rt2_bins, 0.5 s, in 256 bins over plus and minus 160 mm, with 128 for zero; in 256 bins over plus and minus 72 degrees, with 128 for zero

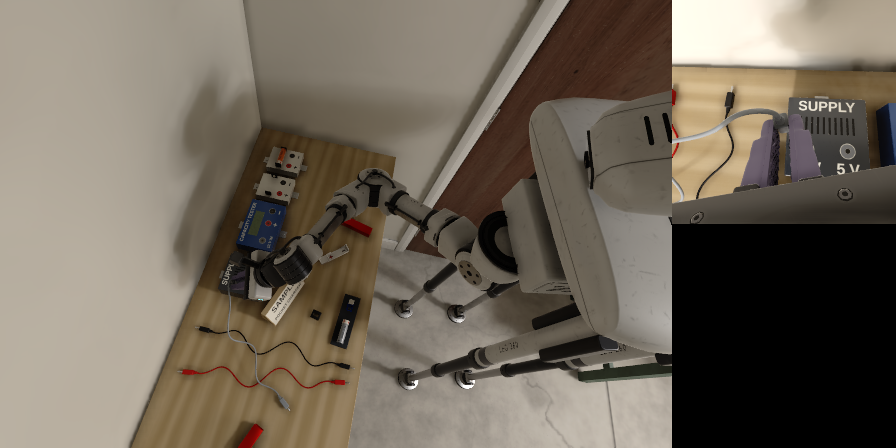R 807 21 148, 65 -3 -76, 5 -99 9, 11. Base. Camera 623 292 1036, -6 -45 -89, -100 -3 8

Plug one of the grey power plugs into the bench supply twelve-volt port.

0 117 115 91 135 128 121 255 128 128 128
